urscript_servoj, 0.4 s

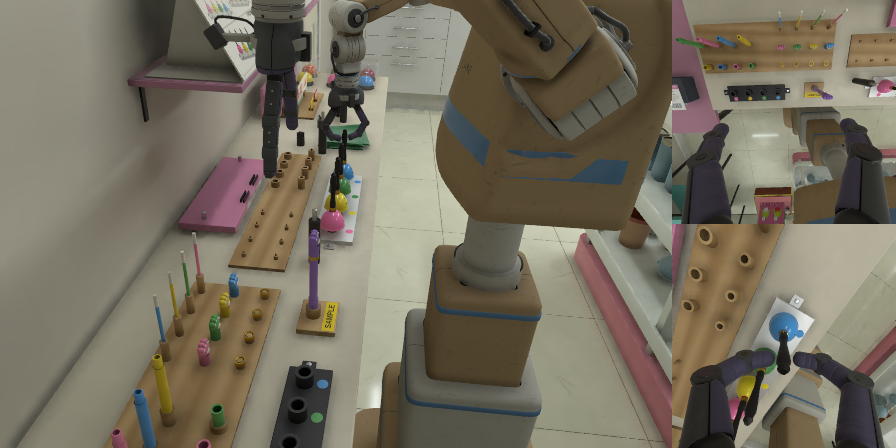R joints 91 70 -112 103 -69 -5 -84, 312 -461 129, -1 0 -100, -89 -45 0, 18, tips 0 -18 130, 0 17 131. L joints 135 30 -106 110 -84 38 -103, 342 224 409, 0 0 -100, 0 -100 0, 126, tips 0 75 146, 0 -74 147. Torso joints 625. Base. Camera 216 854 677, 7 -85 -52, -99 -10 3
servoj([1.5864, 1.2217, -1.9576, 1.8037, -1.2056, -0.0798, -1.4685]) # right
rq_move(218) # right
set_thumb([0.000, -0.018, 0.130]) # right
set_index([0.000, 0.017, 0.131]) # right
servoj([2.3540, 0.5160, -1.8565, 1.9238, -1.4586, 0.6672, -1.7939]) # left
rq_move(0) # left
set_thumb([0.000, 0.075, 0.146]) # left
set_index([0.000, -0.074, 0.147]) # left
set_torso([0.625])
set_base([0.000, 0.000, 0.0000])

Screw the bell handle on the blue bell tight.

servoj([1.6343, 1.2164, -2.0229, 1.8089, -1.1795, -0.0701, -2.3509]) # right
servoj([2.3533, 0.5163, -1.8565, 1.9247, -1.4580, 0.6662, -1.7931]) # left
set_base([0.000, 0.000, 0.0002])
